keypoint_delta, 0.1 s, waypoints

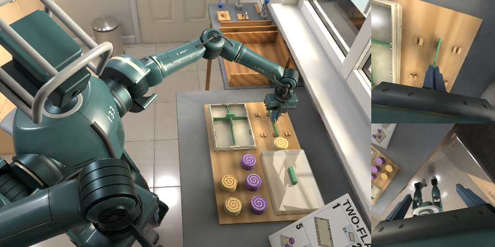R -93 525 159, 0 100 0, -52 0 -86, 110. L 361 894 768, 0 100 0, 100 0 6, 3. Base. Camera 947, 0 77 64, 100 0 0

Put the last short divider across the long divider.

R500501500 L498470500497500498506500499 B500500500
